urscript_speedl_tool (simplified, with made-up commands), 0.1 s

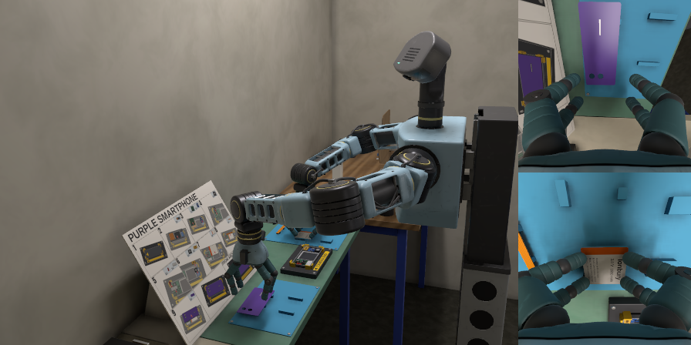R 127 701 1553, 0 100 0, 92 0 -39, 40, tips 19 -28 113, 19 28 113, -19 28 113, -19 -28 113. L -44 638 1107, 0 100 0, 93 0 -35, 63, tips 19 40 131, 19 -40 131, -19 -40 131, -19 40 131. Base. Camera 1512, -1 29 96, 100 4 0

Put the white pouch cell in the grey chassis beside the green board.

right: speedl(in_tool([-0.005, 0.003, -0.055, 0.00, 0.00, -0.09]), a=5)
right: rq_move(198)
right: set_thumb([0.000, 0.000, 0.000])
right: set_index([0.000, 0.000, 0.000])
right: set_middle([0.000, 0.000, 0.000])
right: set_ring([0.000, 0.000, 0.000])
left: speedl(in_tool([0.000, 0.000, 0.000, 0.00, 0.00, 0.00]), a=5)
left: rq_move(109)
left: set_thumb([0.000, 0.000, 0.000])
left: set_index([0.000, 0.000, 0.000])
left: set_middle([0.000, 0.000, 0.000])
left: set_ring([0.000, 0.000, 0.000])
set_base([0.000, 0.000, 0.00])
